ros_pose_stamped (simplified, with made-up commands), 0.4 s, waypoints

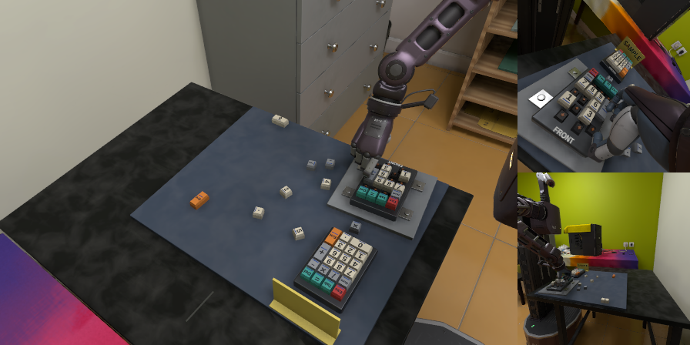R 314 -241 54, 1 -11 -99, -5 99 -11, 24, tips 13 12 91, 14 62 87, 6 37 62, -8 34 56, -18 33 50. Base. Camera 152 352 665, 43 -54 -72, -82 -56 -6
pose: {position: {x: 0.3144, y: -0.2412, z: 0.0545}, orientation: {x: -0.028, y: 0.998, z: -0.057, w: 0.005}}
gripper: {position: 0.0243}
thumb: {thumb_x: 0.0135, thumb_y: 0.0123, thumb_z: 0.0906}
index: {index_x: 0.0143, index_y: 0.0619, index_z: 0.0866}
middle: {middle_x: 0.0056, middle_y: 0.0366, middle_z: 0.0619}
ring: {ring_x: -0.0084, ring_y: 0.0336, ring_z: 0.0556}
little: {little_x: -0.0178, little_y: 0.0326, little_z: 0.0501}
base: {forward: 0.0000, left: 0.0000, turn_left: 0.000}

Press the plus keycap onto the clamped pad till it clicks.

pose: {position: {x: 0.3152, y: -0.2456, z: 0.0673}, orientation: {x: -0.032, y: 0.998, z: -0.057, w: 0.005}}
gripper: {position: 0.0176}
thumb: {thumb_x: 0.0134, thumb_y: 0.0187, thumb_z: 0.0907}
index: {index_x: 0.0139, index_y: 0.0595, index_z: 0.0920}
middle: {middle_x: 0.0056, middle_y: 0.0368, middle_z: 0.0614}
ring: {ring_x: -0.0085, ring_y: 0.0337, ring_z: 0.0558}
little: {little_x: -0.0175, little_y: 0.0326, little_z: 0.0501}
